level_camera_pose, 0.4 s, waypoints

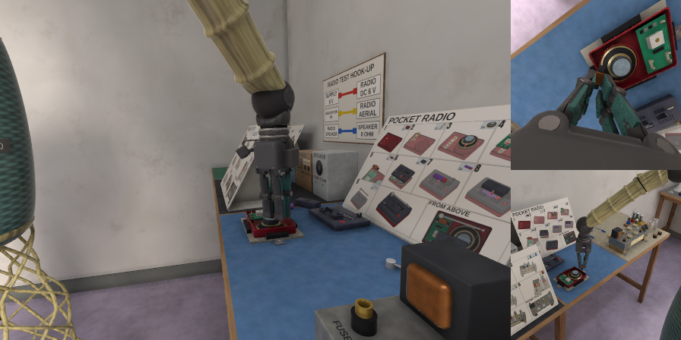R 38 167 532, 0 100 -1, 58 1 82, 12. Camera 239, -1 15 99, 100 5 0
R509542383500600499558501582012

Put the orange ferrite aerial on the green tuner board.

R510541402500600500592500540000
